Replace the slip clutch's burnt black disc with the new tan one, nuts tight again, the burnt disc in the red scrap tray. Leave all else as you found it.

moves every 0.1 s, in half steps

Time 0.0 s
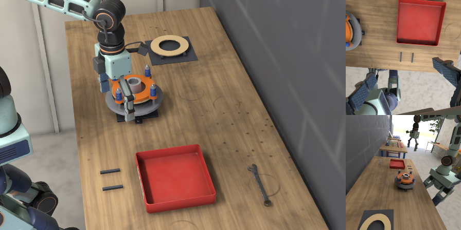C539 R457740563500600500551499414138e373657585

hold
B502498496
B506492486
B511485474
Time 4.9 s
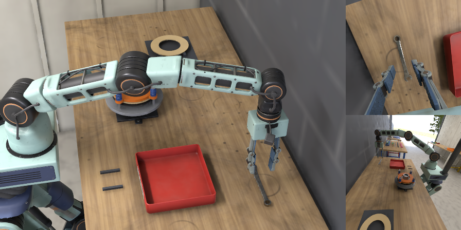C539 R559784548500600500402500482041e472710556

R501562504
R500556502
R500538502
R500522502
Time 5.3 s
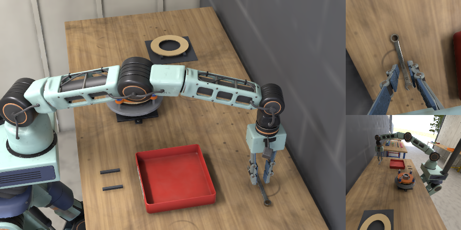C539 R559796549500600500401500483026e473713554

R500510500
R500504500
hold
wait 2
R500504500
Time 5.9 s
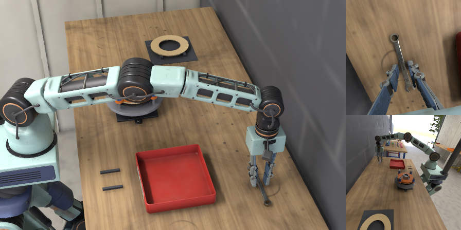C539 R559797549500600500401500483026e473714554

R500508500
R500512500
R500510500
R500510500
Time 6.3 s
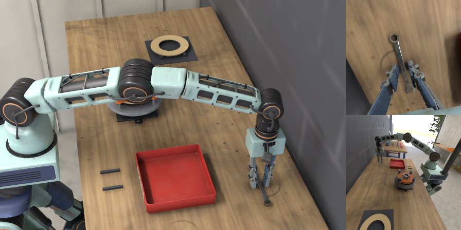C539 R559799549500600500401500483026e473714554

R500500500
hold
hold
hold
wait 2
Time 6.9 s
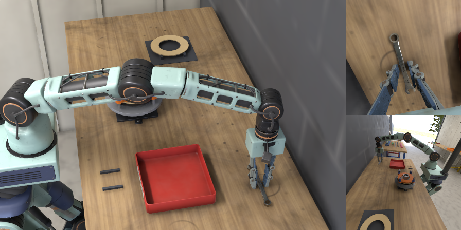C539 R559799549500600500401500483026e473714554

R500502500500500500474
hold
hold
hold
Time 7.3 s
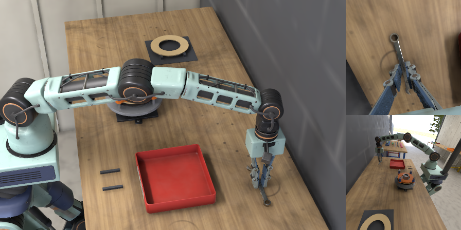C539 R559799549500600500401500483013e473714554

hold
R500482500
R500460500
R500428502
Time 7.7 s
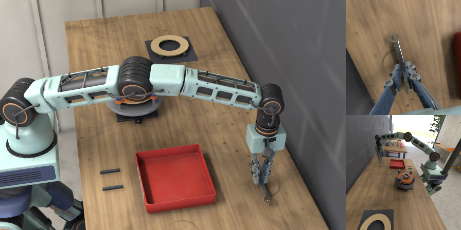C539 R559793549500600500401500483013e472713554

R500406500
R502394500
R500396502
R493404507
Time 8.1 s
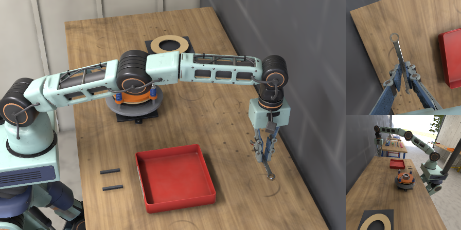C539 R559770549500600500401500483013e472710557

R480414514500496500500
R462430527500476500500
R444448540500452500500
R430466551500442500500
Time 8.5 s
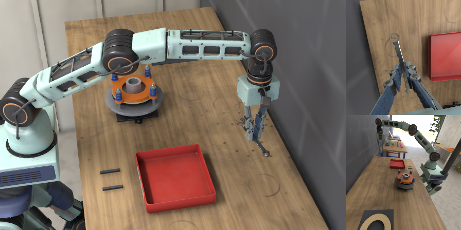C539 R549757556501600500408501460013e464695558

R419476557500438502500e422408494
R414482562500438502500
R419484559502442502500
R437488546502454502500
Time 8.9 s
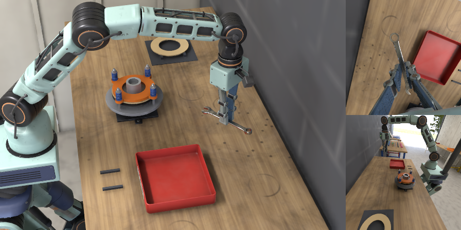C539 R531753569501600500435500424013e446676558

R459492530500470502500
R482498513501486504500
R494500503
hold
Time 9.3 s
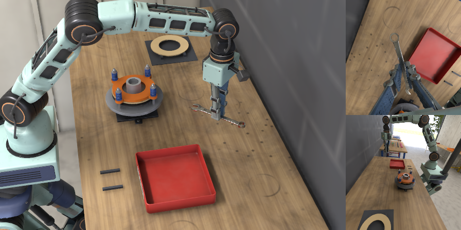C539 R528753572500600500443500418013e442673559

hold
hold
B498503500
B495507500
B491512500
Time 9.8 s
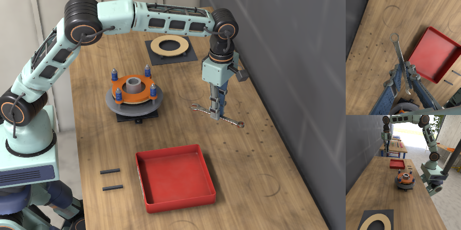C539 R527753573499600500443500418013e441673560

R500498502500500498500 B487518500
B484523500
B481526500
B478529500
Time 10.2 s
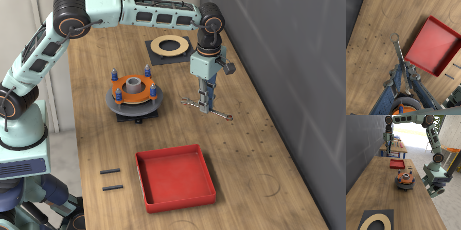C539 R518752581500600500443500418013e432673568

B476532500
B475534500
B475536500
B474536500
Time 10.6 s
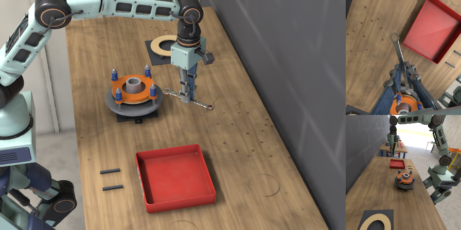C539 R505752593500600500443500418013e419673580

B474536500
B474535500
B476533500
B478531500
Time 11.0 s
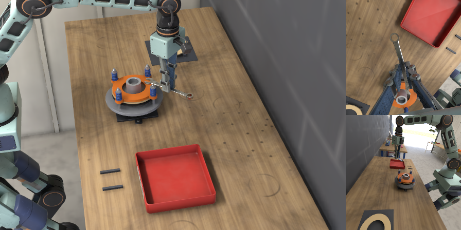C539 R491752606500600500443500418013e405673593

B480528500
B482525500
B485520500
B489516500
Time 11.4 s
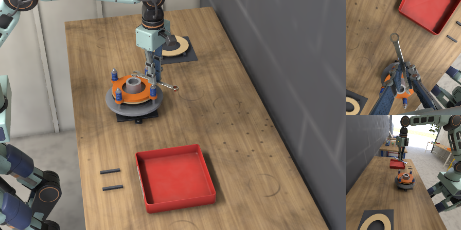C539 R480752616500600500443500418013e395673603

B492511500
B496506500
hold
hold
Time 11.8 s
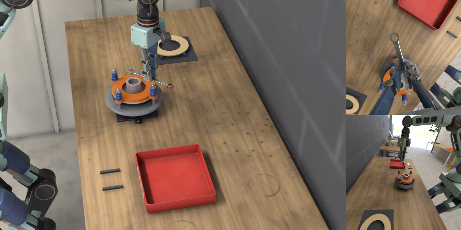C539 R478752618500600500443500418013e392673605

hold
hold
R487500496500514500500
R472500491500532500500
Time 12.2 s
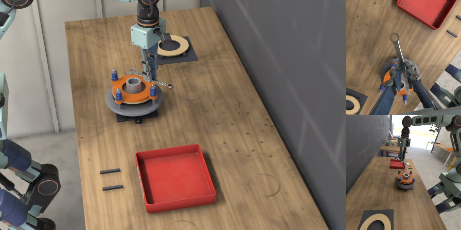C539 R477753618500600500440500420013e391672605

R450500482500556500500
R435500477500574500500
R428500474500582500500
R426500474500584502500
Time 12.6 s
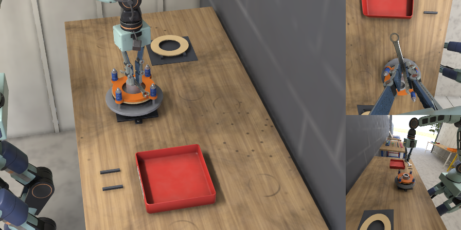C539 R464753614501600500408501460013e378664608

R427500476500586502500
R427500476500586502500
R427500476500584502500
R431502476500580502500
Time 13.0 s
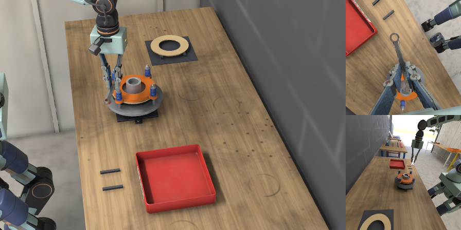C539 R448753608501600501403501524013e364658613

R446502481500562502500
R463500488500542502500
R483500495500520502500
R496500499500506500500
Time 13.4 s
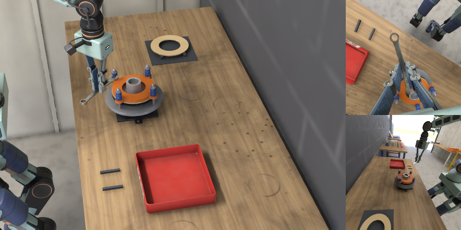C539 R439754606501600501417500555013e357657615

hold
hold
R499512496
R499528492
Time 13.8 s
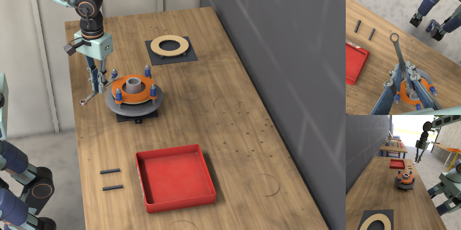C539 R439755605501600501417500556013e357657615

R499540492
R499546494
R500546498
R500538502
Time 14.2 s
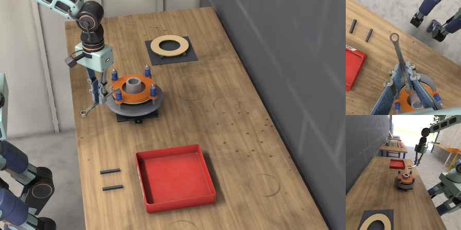C539 R439764604501600501417500556013e360658614

R500526502
R500516502
R500508502
hold
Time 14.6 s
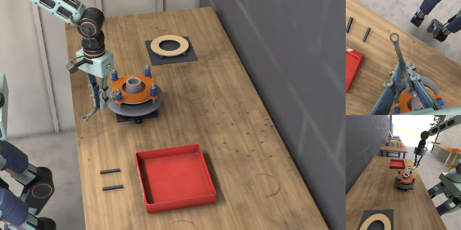C539 R439769604501600501417500556013e362658613

hold
hold
R500498502
R503500506
R504500509
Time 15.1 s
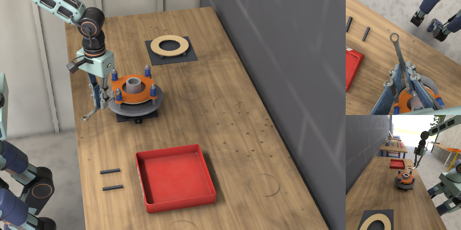C539 R440769605501600501417500556013e362658613

R504500511
R504498511
R503498508
R503500504
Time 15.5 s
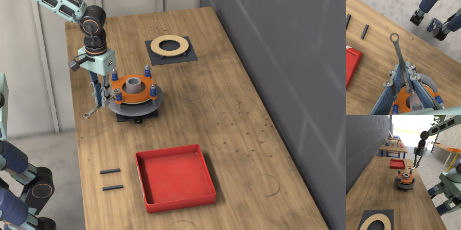C539 R440769607501600501417500556013e363658614

R502500502
R502500502
R503500506
R504502509
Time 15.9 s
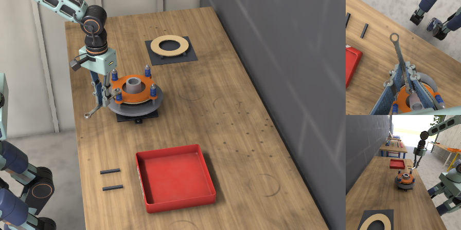C539 R441769608501600501417500556013e363658614

R502502510
R502502510
R502502510
hold
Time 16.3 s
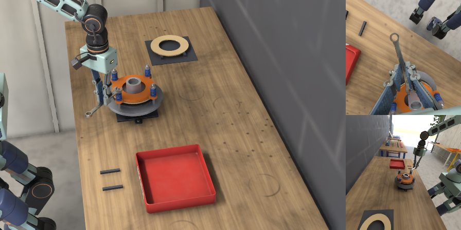C539 R442769610501600501417500556013e364658614

hold
hold
R506500497498494502500
R509500496498490502500e512504488
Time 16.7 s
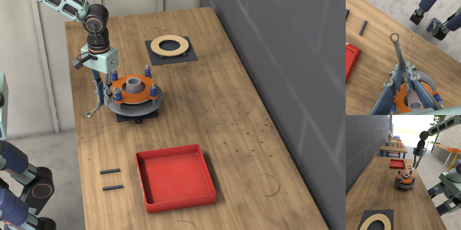C539 R442769610500600501415499553013e364659614

R513500494500486500500
R517500493500482498500
R521500492500478498500
R521500492499480496500
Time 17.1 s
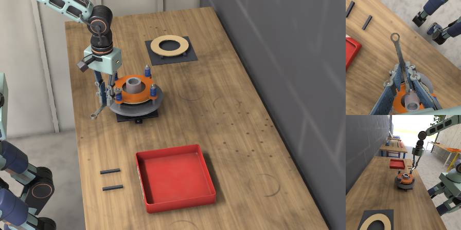C539 R444769609499600502410498543013e367660611

R517500495499486496500
hold
hold
hold
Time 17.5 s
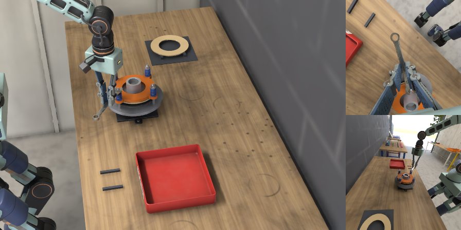C539 R445769609499600502408498539013e368660611

R513498496497490496500
R519498495497482496500
R526498495499470496500
R530500495500460498500
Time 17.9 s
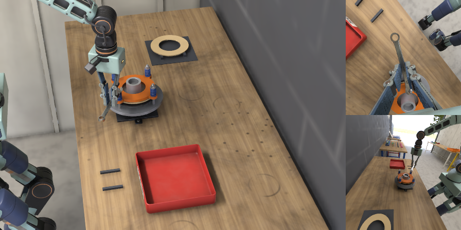C539 R448769608499600501403499524013e370661610

R532500496500456498500
R530500499502456498500
R527500501501458496500
R525498504501460496500
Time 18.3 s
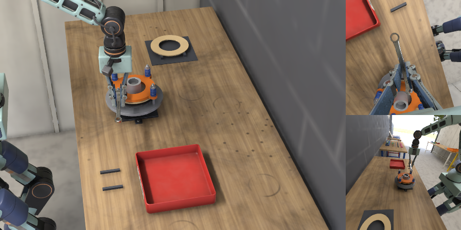C539 R454769607499600501400500491013e375663607

R523498506500462498500
R524500508500462500500
R522500508502464500500
R520500511502464500500
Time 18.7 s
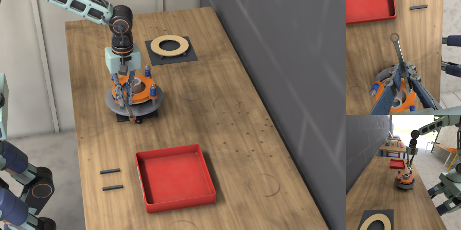C539 R459769609499600501407499464013e379665606

R521500513500464498500
R519500513500464498500
R516500511502468500500
R512500510502476500500
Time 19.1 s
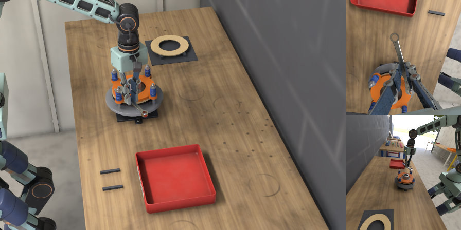C539 R463769611499600501419499441013e383667605

R505500505500488500500
R500500502500496498500
hold
R498500500500500500500
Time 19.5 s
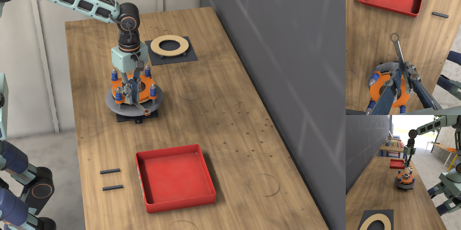C539 R464769612500600501421500438013e383667604

R500500500
R504500497
R509500492e506506489
R518498485500502500500
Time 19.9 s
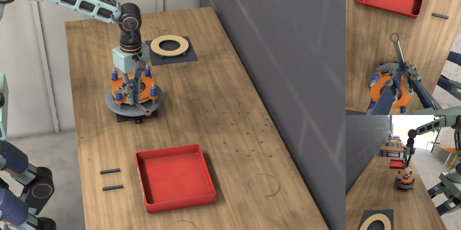C539 R465769611499600501421500438013e384668604

R521492482500504500500
R518474487
R518458501500498500500
R529466536500482500500
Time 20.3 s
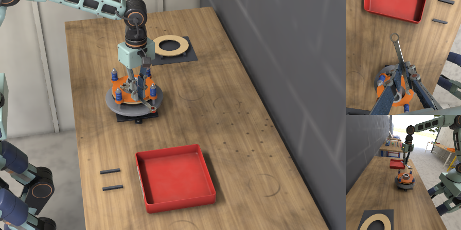C539 R469763610499600501422500438013e386669603

R545484569500466500500
R554496588500458500500
R556500596500454498500
R556500596500454498500
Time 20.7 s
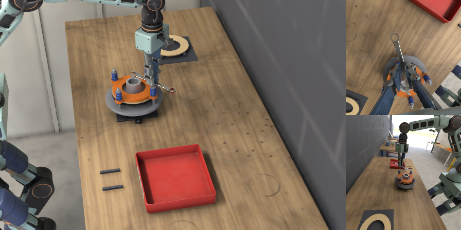C539 R481762629498600500446499416013e397676607

R558500597502456498500
R558500595502456500500
R556500596500456500500
R553504592500456498500
